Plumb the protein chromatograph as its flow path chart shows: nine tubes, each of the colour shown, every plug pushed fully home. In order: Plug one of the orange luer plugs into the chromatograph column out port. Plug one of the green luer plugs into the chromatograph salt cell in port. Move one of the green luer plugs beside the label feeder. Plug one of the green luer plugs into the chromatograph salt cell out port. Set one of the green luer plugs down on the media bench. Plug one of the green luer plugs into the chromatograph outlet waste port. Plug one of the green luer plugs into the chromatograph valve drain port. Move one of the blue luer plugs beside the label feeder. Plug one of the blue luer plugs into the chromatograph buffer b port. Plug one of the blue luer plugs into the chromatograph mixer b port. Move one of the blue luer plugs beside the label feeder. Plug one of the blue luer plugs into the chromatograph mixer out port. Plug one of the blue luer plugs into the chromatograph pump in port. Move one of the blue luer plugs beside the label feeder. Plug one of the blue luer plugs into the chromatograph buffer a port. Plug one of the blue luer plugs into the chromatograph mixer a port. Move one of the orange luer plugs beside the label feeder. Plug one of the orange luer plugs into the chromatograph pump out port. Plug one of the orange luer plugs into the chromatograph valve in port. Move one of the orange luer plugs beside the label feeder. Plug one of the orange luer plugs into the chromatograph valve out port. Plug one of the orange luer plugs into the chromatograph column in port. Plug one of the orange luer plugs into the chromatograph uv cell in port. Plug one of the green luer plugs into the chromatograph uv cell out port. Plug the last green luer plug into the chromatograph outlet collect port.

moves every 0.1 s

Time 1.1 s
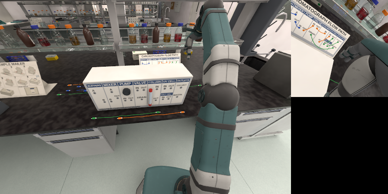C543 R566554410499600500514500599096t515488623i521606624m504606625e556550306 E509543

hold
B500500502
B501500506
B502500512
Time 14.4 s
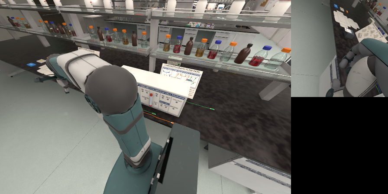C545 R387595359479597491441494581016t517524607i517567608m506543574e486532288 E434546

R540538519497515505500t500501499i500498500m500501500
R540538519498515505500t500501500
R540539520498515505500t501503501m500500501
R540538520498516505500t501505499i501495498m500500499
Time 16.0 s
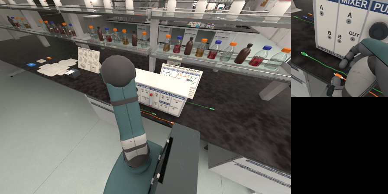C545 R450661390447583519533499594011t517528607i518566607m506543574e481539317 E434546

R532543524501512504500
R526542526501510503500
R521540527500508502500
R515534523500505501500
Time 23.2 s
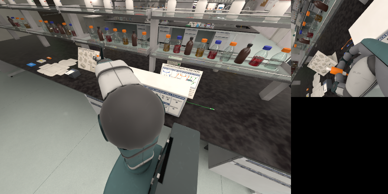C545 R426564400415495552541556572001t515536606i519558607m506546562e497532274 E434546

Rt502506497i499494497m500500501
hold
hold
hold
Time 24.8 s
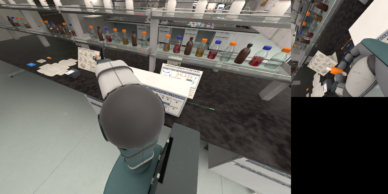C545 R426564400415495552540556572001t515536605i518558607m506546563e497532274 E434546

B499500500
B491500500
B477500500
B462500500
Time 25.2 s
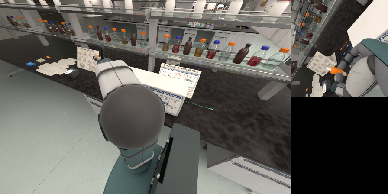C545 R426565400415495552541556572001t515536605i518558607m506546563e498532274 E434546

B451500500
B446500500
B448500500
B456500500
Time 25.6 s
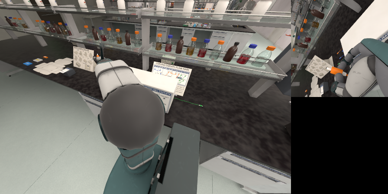C545 R426564400415495552540556572001t515536605i518558607m506546563e494532275 E434546

Rt500507496 B469500499
R498501501500500500500 B486500499
hold
hold
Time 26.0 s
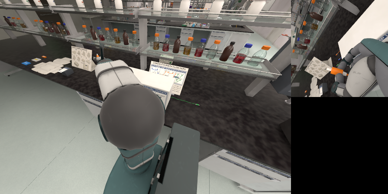C545 R426564400415495552540556572001t514536605i518558607m506546563e497532274 E434546

hold
hold
hold
hold
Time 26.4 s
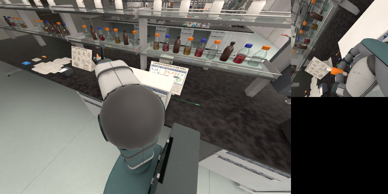C545 R426564400415495552540556572001t514536605i518558607m506546563e497532274 E434546

hold
hold
hold
hold
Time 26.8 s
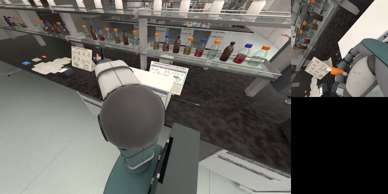C545 R426564400415495552540556572001t514536605i518558607m506546563e497532274 E434546

hold
hold
hold
hold
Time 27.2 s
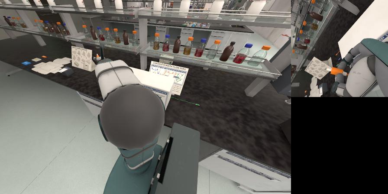C545 R426564400415495552540556572001t514536605i518558607m506546563e497532274 E434546

hold
hold
hold
hold
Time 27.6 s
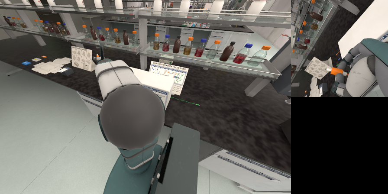C545 R426564400415495552540556572001t514536605i518558607m506546563e497532274 E434546

hold
hold
hold
hold
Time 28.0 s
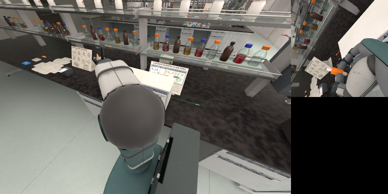C545 R426564400415495552540556572001t514536605i518558607m506546563e497532274 E434546

hold
R506501500496502500500
R512503500492503500500
R516505502488505499500
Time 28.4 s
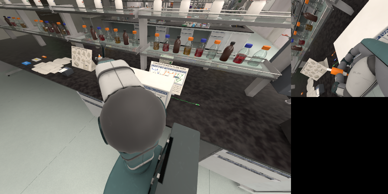C545 R429565400416499555543562566001t514536605i518558607m506546563e497532273 E434546

R518506504485506499500
R521507503484508500500i502492496
R524506501483508500500t502509495i502491495
R526506498483509499500t502511494i502489494
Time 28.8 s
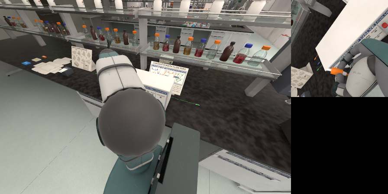C545 R438569401423514562549575545001t514536605i519558607m506546563e497532272 E434546

R527507497484509499500t503513493i502488493
R527507496484509500500t503515492i502486492
R527506494484510500500t503516490i502485490
R528506492484510500500i499486491
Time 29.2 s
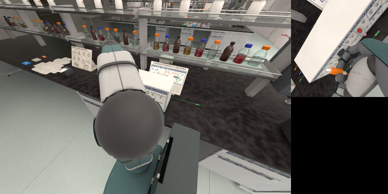C545 R450572399432529568554582519000t513537605i521557607m506546563e496532271 E434546

R528506491485510500500t505517490i500485492
R528507491485511500500i501485491
R528507491485511500500
R528508491485511500500
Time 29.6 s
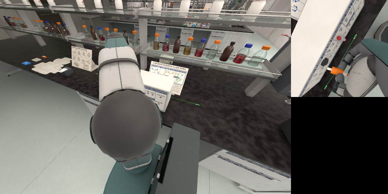C545 R460575395442542570555584495000t513537605i518557607m506546563e495532271 E434546

R528512489485511500500
R527522487487511500500
R525534486490510500500
R519544489494507500500
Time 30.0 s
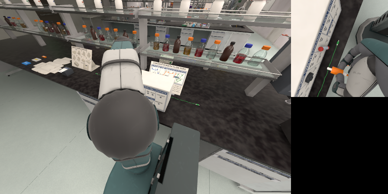C545 R472587389454555569551580470000t514537605i518558607m506546563e494532271 E434546

R513550492
R510553495499502500500
R509553497500502500500
R508553500501502500500
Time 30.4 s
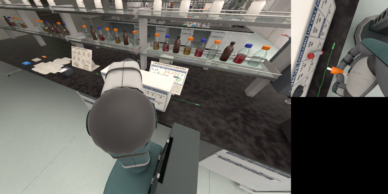C545 R476607387456556570550580468000t514537605i518558607m506546563e493532273 E434546

R507554501502502500500
R507554503503502500500
R507554505504502500500
R506554506505501500500
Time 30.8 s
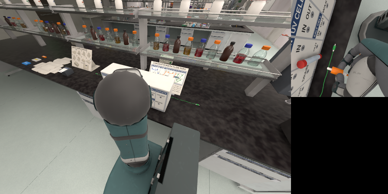C545 R478633389457552574549582471000t514537605i518558607m506546563e492531283 E434546

R505553506505501500500
R506553507505502500500
R506553508505502500500
R507553510503502500500
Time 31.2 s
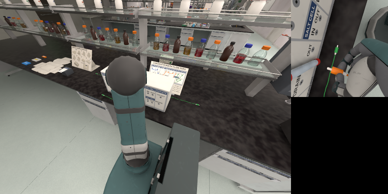C545 R480655392458547578548584475000t514537605i518558607m506546563e490534304 E434546

R508550514500502500500
R510544520497503500500
R512536523494504500500
R512526521493503500500
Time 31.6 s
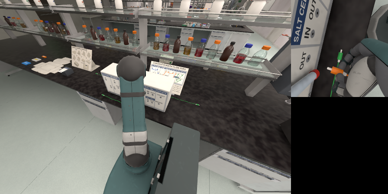C545 R484673400462551577547582469000t514537605i518558607m506546563e489543327 E434546

R509516517493502499500
R506507510
Rt504514492i503487492
Rt504510495i502491495m500500499
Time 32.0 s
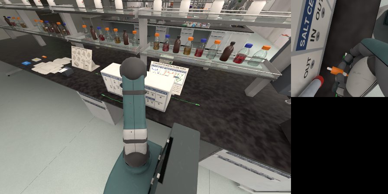C545 R486676404463555575547581464000t514537605i518558607m506546563e490547332 E434546

Rt503508496i501493496
R500500500
hold
hold
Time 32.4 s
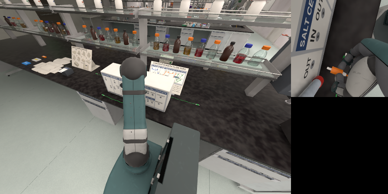C545 R486676404463555575547581464000t515537606i518558607m506546562e490547332 E434546

hold
hold
hold
hold
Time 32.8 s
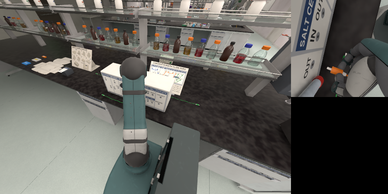C545 R486676404463555575547581464000t515536606i518558607m506546562e490547332 E434546

hold
hold
hold
hold
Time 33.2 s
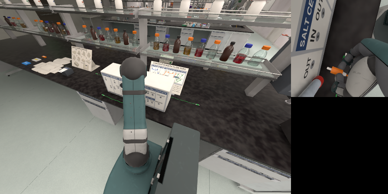C545 R486676404463555575547581464000t515537606i518558607m506546562e490547332 E434546

hold
hold
hold
hold
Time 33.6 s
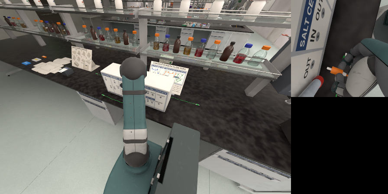C545 R486676404463555575547581464000t515537606i518558607m506546562e490547332 E434546

hold
hold
hold
hold
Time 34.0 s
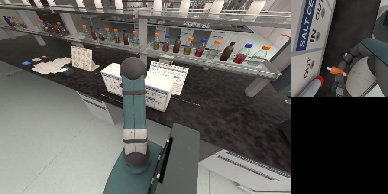C545 R486676404463555575547581464000t515537606i518558607m506546562e490547332 E434546

hold
hold
hold
hold
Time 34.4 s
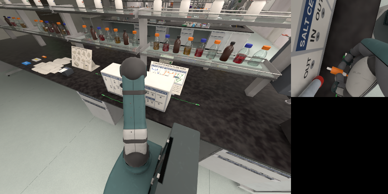C545 R486676404463555575547581464000t515537606i518558607m506546562e490547332 E434546

hold
hold
R502500504497497498500
R504501508495494497500
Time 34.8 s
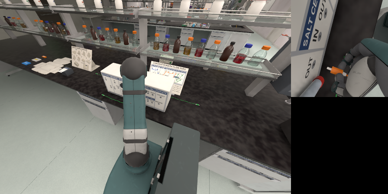C545 R487676405462558572550579464000t515537606i518558607m506546562e491547333 E434546

R505501511495493497500
R506501512496494497500
R505501510
R504500507
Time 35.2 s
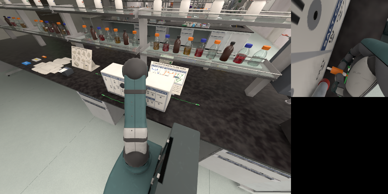C545 R489677409459562567554575463000t515536606i518558607m506546562e492549335 E434546

R503500504
R501500501500499500500
R500500500
R500500500500500500500
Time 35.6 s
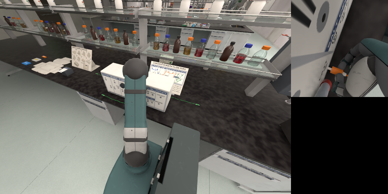C545 R489677410459562566555575464000t515536606i518558607m506546562e492549336 E434546

hold
hold
hold
hold
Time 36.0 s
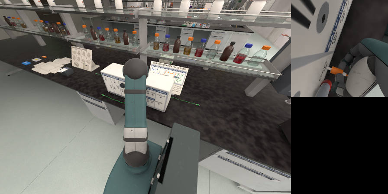C545 R489677410459562567555575464000t515536606i518558607m506546562e492549336 E434546

hold
hold
hold
R500500501501500500500
R500500502503500500500
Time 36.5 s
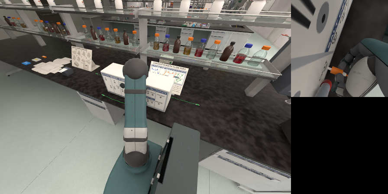C545 R489677410459562567555575464000t515536606i518558607m506546562e492549336 E434546

R501500502
R501500502
R501500502
R501500502
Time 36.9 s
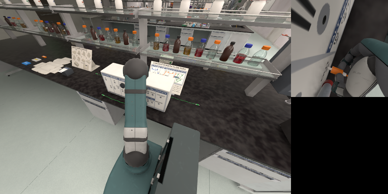C545 R490677411459560568555576466000t515537605i518558607m506546562e492549336 E434546

R501500502i502491496m500499501
Rt502511494i502490494
Rt503513493i503488493
Rt503514492i502486492
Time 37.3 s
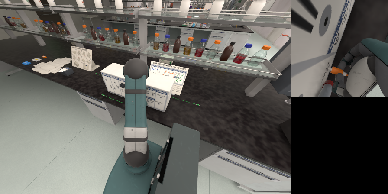C545 R490677411459560568555576466000t514537605i519558607m506545563e492549336 E434546

Rt503515491i501485492
Rt503516490
Rt505516490i498484490
hold
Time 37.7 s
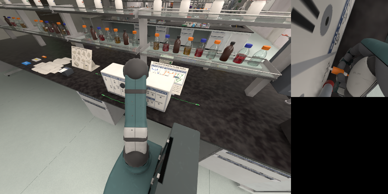C545 R490677411459560568555576466000t513538605i519558608m506545563e492549336 E434546

Rt505512493i502487492m500501499
Rt505509495i501489494
Rt505511494i501488493
Rt505510494i502490494
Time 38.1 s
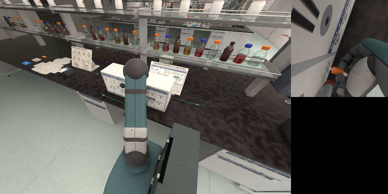C545 R490677411459560568555576466000t513537605i519558608m506546562e492549336 E434546

Rt505512493i502488493m500500501
Rt505514492i503486492
Rt505515491i503485491
Rt505517490i503484490
